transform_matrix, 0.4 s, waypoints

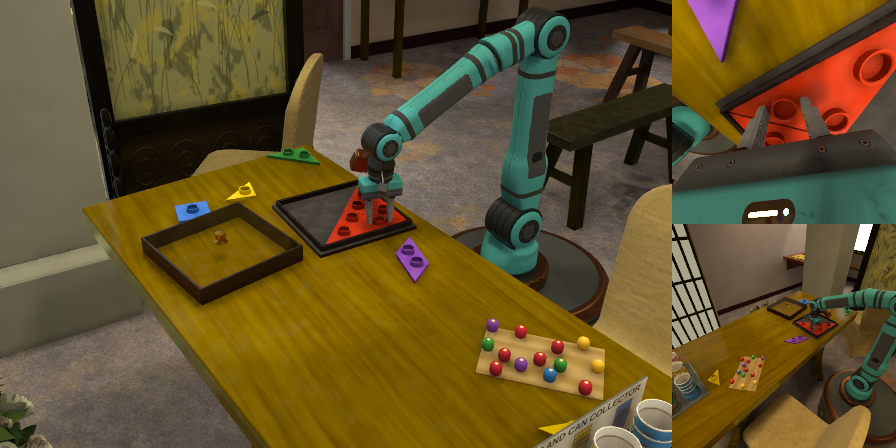R 557 -74 39, 0 0 -100, 91 -41 0, 45. Base. Camera 1700 1205 1041, -53 -68 -51, -79 61 0
matrix: 0.407 0.913 -0.003 0.557 0.913 -0.407 0.003 -0.074 0.002 -0.004 -1.000 0.039; gripper: 0.045
base: 0.000 0.000 0.000

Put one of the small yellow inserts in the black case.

matrix: 0.407 0.913 -0.004 0.559 0.913 -0.407 0.016 -0.066 0.013 -0.010 -1.000 0.083
